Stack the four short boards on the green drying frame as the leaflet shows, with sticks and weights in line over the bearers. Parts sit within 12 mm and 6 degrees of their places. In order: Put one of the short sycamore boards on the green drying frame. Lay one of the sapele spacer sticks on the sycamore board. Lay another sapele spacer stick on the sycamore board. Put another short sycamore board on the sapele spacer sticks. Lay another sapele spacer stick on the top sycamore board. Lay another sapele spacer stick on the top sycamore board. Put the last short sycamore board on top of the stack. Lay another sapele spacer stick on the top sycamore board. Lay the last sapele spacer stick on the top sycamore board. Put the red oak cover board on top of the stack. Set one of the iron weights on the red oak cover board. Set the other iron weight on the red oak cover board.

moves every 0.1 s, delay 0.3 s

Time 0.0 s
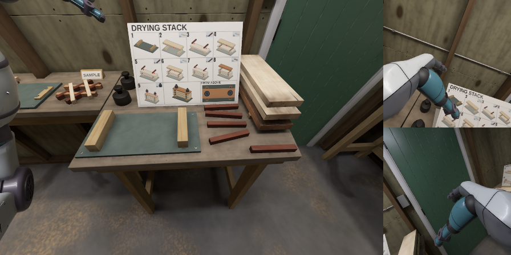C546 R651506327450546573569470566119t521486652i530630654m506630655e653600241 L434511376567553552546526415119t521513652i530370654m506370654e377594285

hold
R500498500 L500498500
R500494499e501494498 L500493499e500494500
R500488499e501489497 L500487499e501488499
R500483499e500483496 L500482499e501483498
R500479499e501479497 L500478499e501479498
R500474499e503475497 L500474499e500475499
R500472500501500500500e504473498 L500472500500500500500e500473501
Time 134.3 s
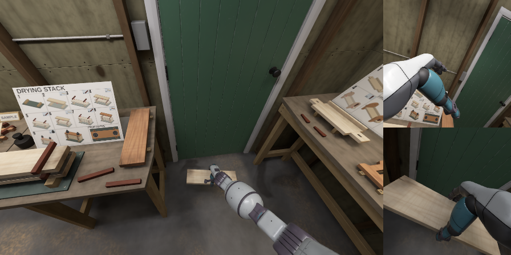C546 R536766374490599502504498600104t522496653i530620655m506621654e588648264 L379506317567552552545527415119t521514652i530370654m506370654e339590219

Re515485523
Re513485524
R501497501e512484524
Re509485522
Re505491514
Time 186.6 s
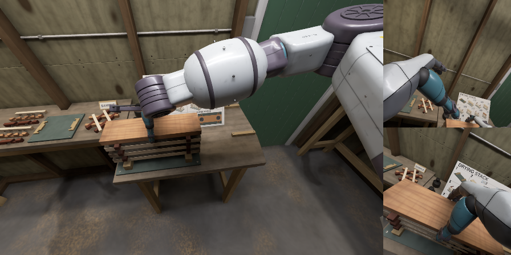C546 R459604352484599500484498599110t521493654i530624655m506623655e585525341 L379506317567552552545527415119t521514652i530370654m506370654e340590219

R500489500t500496499i500502500m500505500 L502508507t500495501i500505501m500505500
R503479500t500494498i500504499m500507500e504484496 L504516515t500492501i500508501m500508500
R516475502i500505499 L507526524499502501500t500490501i500509501m500510500
R531476504 L508533531498504502500t500494500i500510500m500511500
R545485506e548492481 L509538537497507505500t500495500i500504500m500505500
R553491508t500499500e554496476 L510537539496511508500t500496500i500503500m500504500
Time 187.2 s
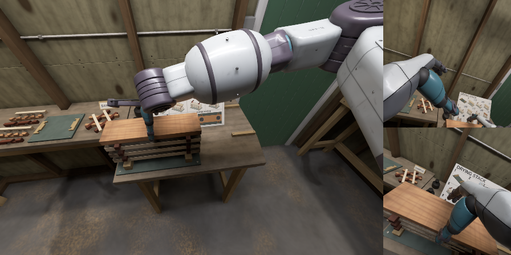C546 R462597353484599500484498599119t521488652i530629654m506630655e588520339 L381513323568553551544527414106t522505653i530379655m506378654e341594220

R555496508e555502473 L509538539495515511500t500492501i500503500m500503500
R554498508e555504470 L508537539494517513500t500498500i500500499m500501500
R550499507e551504469 L507535537495518514500t500497500i500501500m500501500
R547500506e545505469 L507532535496517514500t500502500i500499500m500499500
R545502506e540506469 L508531533497516514500e493472524
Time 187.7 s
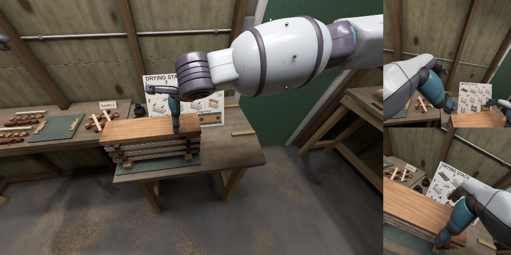C546 R488592356484599500484497599119t521486652i530628654m506630655e616519327 L385534343568567530519523405090t522497654i530387655m506386654e338587223

R543502506e538507469 L507529531499515513500e499483530
R543502506e536507468 L507529531500515513500e509503542
R547505506e537510464 L510534534500517514500e517514553
R551504508e539512458 L512535538501518516500
R554505508e537512455 L513537539503519517500
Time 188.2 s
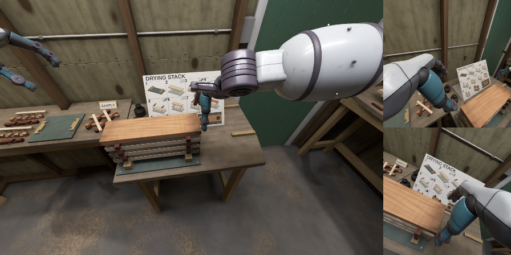C546 R512593360484599500484498599119t521486652i530628654m506630655e638523310 L388552359554584507484519403093t522499654i530386655m506385654e337578239

R555506507e533513455 L514538538504520517500
R553506506e529513456 L514537536505520516500
R548506505e525512459 L514538536506519515500
R538504505e519508467 L514538536508519515500
R527504504 L514539536509519515500
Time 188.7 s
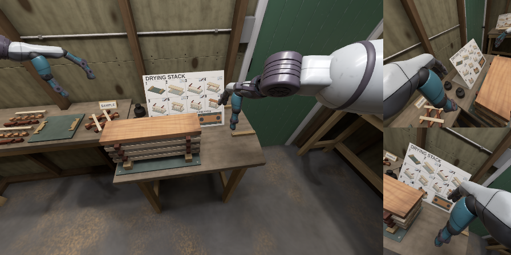C546 R539596364484599500484498599119t521486652i530628654m506630655e656529286 L394572378529596496446513417093t522499654i530386655m506385654e348583266

R514503502 L514539536510519514500
L515536535511520513500
L517539534512520512500
L518539533513519511500
L519538532514519509500
